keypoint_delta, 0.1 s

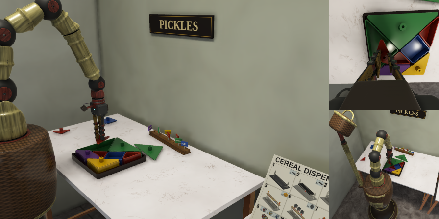R -340 638 1540, -1 100 1, 65 1 -76, 20. Base. Camera 757, 0 31 95, 100 1 0

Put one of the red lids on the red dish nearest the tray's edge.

R552500472519501485488500513 B500500500
